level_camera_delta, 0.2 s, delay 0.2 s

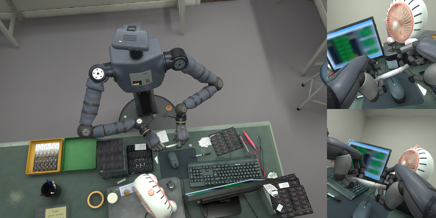R -37 1629 530, 64 62 -45, 22 -71 -67, 2, tips 18 33 107, 22 55 108, 7 45 63, -10 43 56, -22 41 51. L 26 1638 553, -26 85 -46, -32 37 87, 1, tips 16 -34 106, 18 -56 108, 7 -45 63, -10 -43 56, -22 -42 51. Base. Camera 2531, -3 90 44, 100 3 0

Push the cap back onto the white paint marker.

R499501500500500500498t503508496i498495497m500500500r500500500l501500501 L499500500500500500499t503493497i501507496r500501500l501500501
